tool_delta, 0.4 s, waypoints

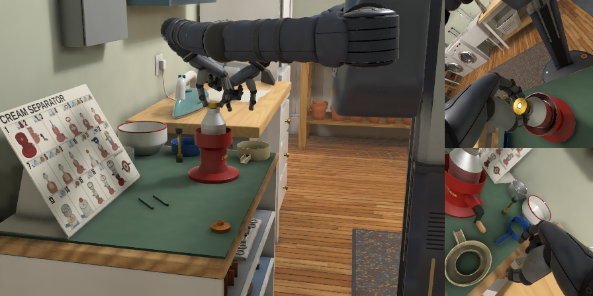R 57 358 1750, 0 100 0, -98 0 -22, 36, tips 15 12 124, 15 82 125, 7 44 75, -10 40 65, -22 39 59. L -26 296 1515, 0 100 0, -100 0 -5, 27, tips 15 -26 124, 24 -68 125, 6 -68 125, -10 -43 56, -22 -42 51. Base. Camera 517, 0 27 96, 100 0 0

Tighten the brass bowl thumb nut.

R500500500500500500499t500500500m500500499r500500500l500500500 L500500499500500441508t500504500i500496500m500497500r500501500l501500500 B500500500
